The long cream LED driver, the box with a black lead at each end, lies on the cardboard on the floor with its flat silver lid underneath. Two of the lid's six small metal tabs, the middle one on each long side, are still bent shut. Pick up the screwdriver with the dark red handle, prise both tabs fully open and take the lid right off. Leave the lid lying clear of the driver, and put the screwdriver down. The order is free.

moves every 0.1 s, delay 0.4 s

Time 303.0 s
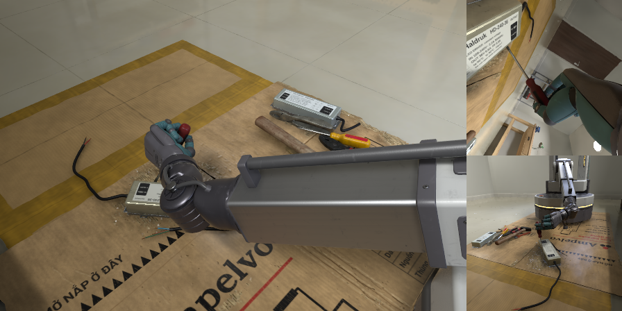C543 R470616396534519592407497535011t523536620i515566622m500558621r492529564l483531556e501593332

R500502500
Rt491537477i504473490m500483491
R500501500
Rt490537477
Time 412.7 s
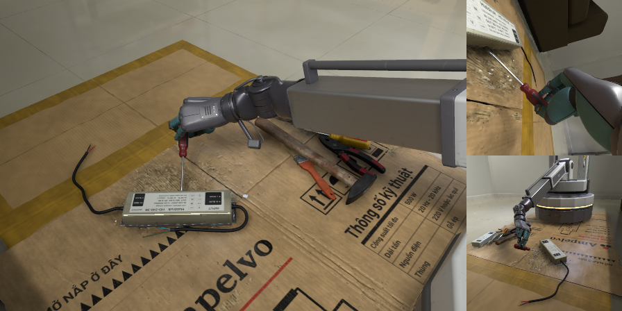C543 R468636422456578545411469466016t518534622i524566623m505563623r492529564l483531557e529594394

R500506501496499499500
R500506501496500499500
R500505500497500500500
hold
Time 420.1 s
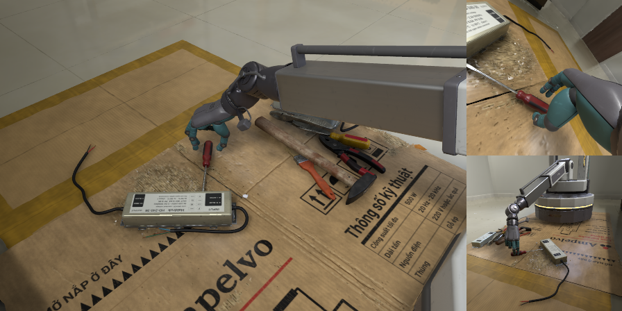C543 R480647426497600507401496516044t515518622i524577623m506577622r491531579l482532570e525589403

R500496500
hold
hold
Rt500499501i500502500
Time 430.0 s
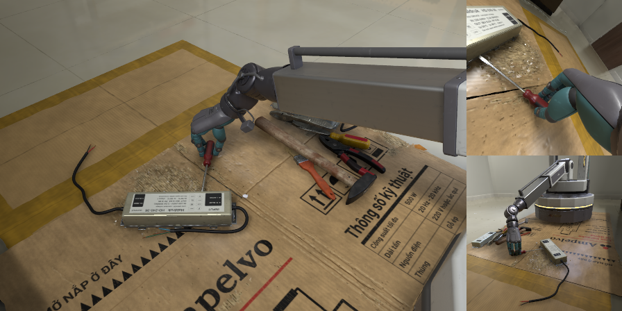C543 R480650425496600509400496505018t514529625i523562623m506562627r487562619l473582606e525592405

R498483502514496509500
R495484499514494508500
R494485498514493508500
R494485497515493508500
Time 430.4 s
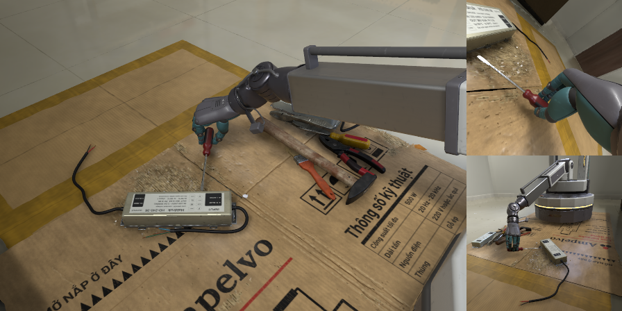C543 R480643428482595525402481501018t514529625i523562623m506562627r487562619l473582606e531590400

R495486496515493508500
R495486495514493508500
R496487494514492508500
R496488493515492507500
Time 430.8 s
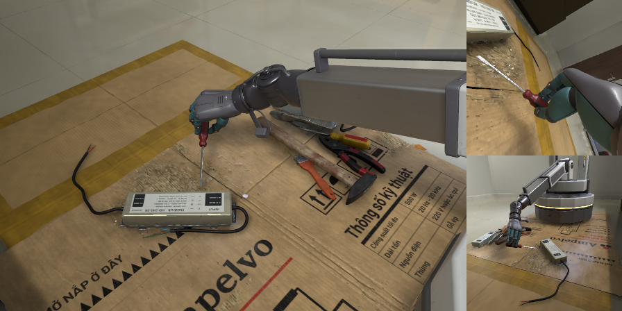C543 R478636428469585542405471487018t514529625i523562623m506562627r487562619l473582606e534590396

R497489493515493507500
R498489492515493508500
R499489492515493507500
R499489490515494506500
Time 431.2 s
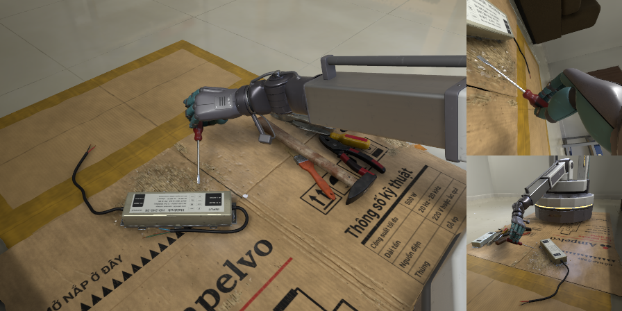C543 R475630426455571554411466471018t514529625i523562623m506562627r487562619l473582606e537591392

R499491486516496504500
R500492482517498502500
R500493480518500500500
R499493480518500500500
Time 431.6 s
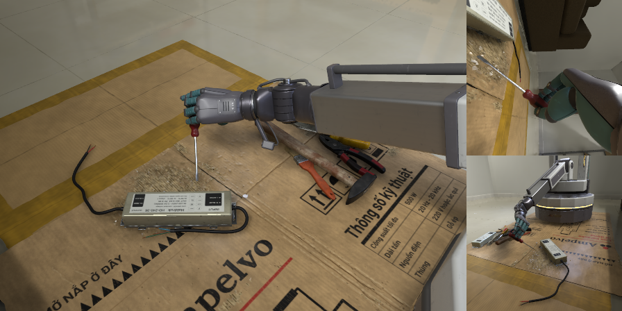C543 R474624422444554563417466455018t514529625i523562623m506562627r487562619l473582606e539593388

R499495480518500500500
R499497479518500500500
R499498478518500501500
R499499479517500501500
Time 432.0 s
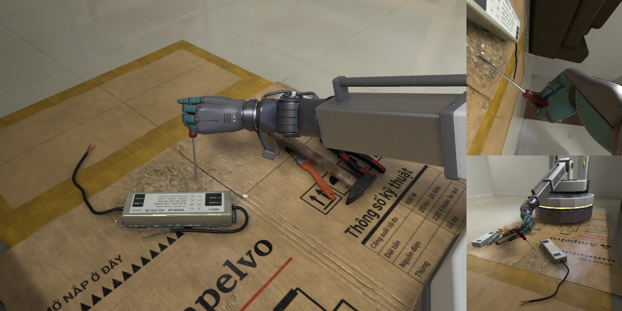C543 R474620415442535573418477447018t514529625i523562623m506562627r487562619l473582606e540594378

R499501480517500500500
R499502482516500500500
R499503485512500500500
R500504489509500500500
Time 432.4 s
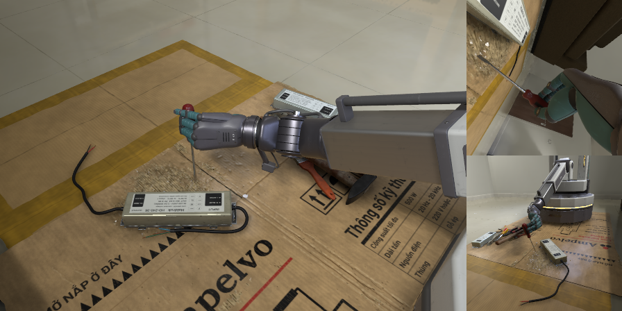C543 R473619406442516580418491443018t514529625i523562623m506562627r487562619l473582606e540597367

R500505491508499500500
R500505491507499500500
R500505492506500500500
R500505493506500500500
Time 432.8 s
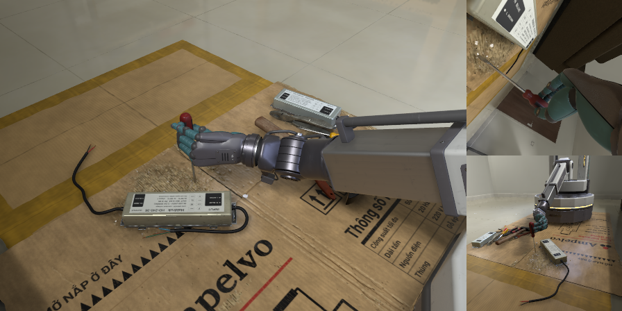C543 R473619400442501582418502442018t514529625i523562623m506562627r487562619l473582606e540601361

R500503496
hold
hold
hold
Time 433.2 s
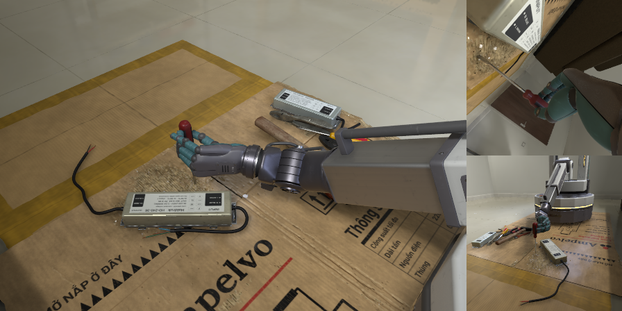C543 R473621396442493581419508442018t514529625i523562623m506562627r487562619l473582606e540605358

R502503498501500502500
R505504496503501503500
R506505496504501503500
R505505496503500503500
hold
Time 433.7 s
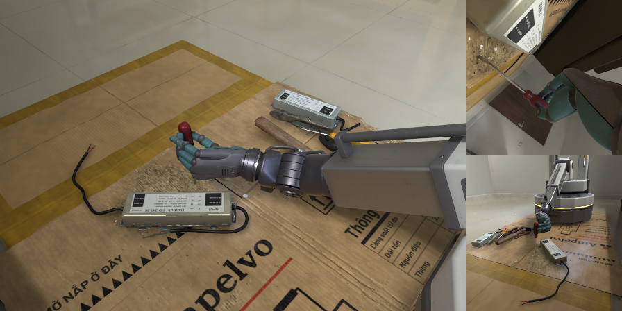C543 R473621396442490581419508442018t513529625i523562623m506562627r487562619l473582606e540606357

hold
R501503501500500500500
hold
hold
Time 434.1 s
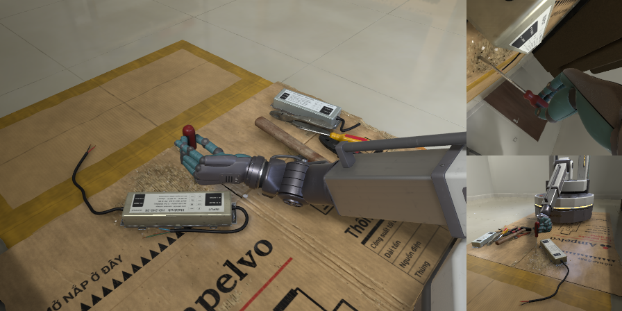C543 R475621394443484580418507443018t512529625i523562623m506562627r487562619l473582606e542609355

R500503500
Rt500500499i500499500m500501500r500499500
Rt497477498m500499500
Rt496465497i500499500m500499500
Rt498471497
Rt499486497i500501500m500501500
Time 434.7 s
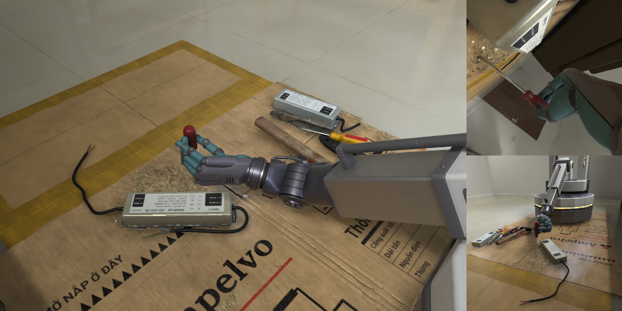C543 R475622394443483580418507443018t512529625i523562623m506562627r487562619l473582606e542610355

Rt500502498m500501500
Rt500508499
hold
hold
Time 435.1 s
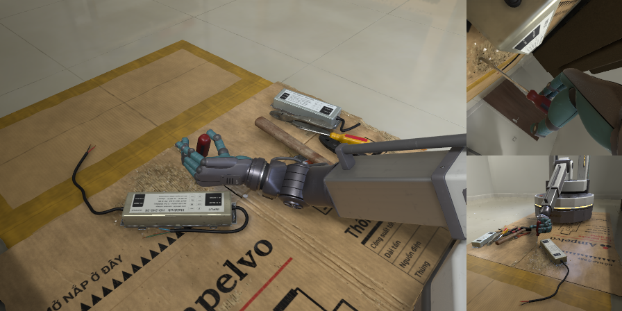C543 R475622394443484580418507443049t509497622i523561623m506561627r487561619l473582606e542610355

hold
hold
Rr500499501
hold
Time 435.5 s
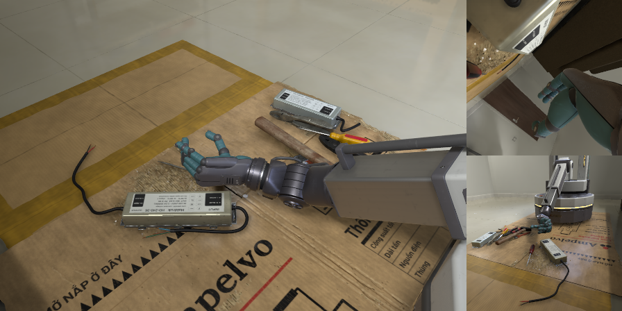C543 R475622394443484580418507443042t509505621i523562623m506562627r487561619l473582606e542610355

hold
hold
R500498500t501502501i500502500m500501500r500503500l500497501
R500489500t506512501i498516500m498516496r500514500l500498500
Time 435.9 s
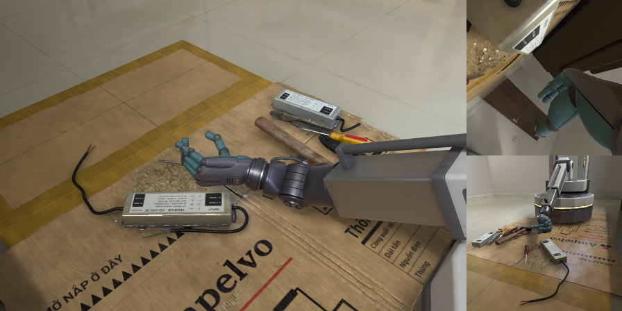C543 R475622394443484580418507443042t509505621i523562623m506562627r487561620l473582606e542610355

R500480500499501500500i498516500r500514500
R500478501496504503500
R500482502493508506500r500507499
R500492503490511507500
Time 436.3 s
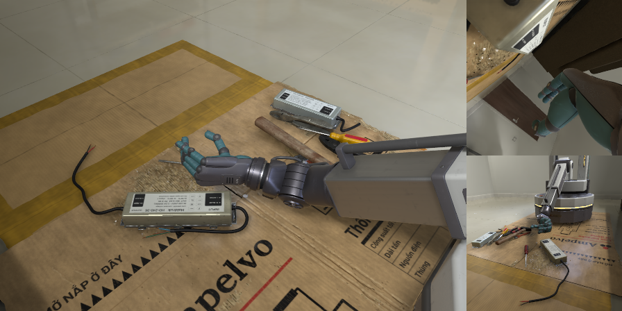C543 R475621394443484580418507443042t511508622i523566623m506565626r487565620l472580607e542608355

R501500503489512508500
R501505503488513509500
R501506503488513509500
R501505503488513509500
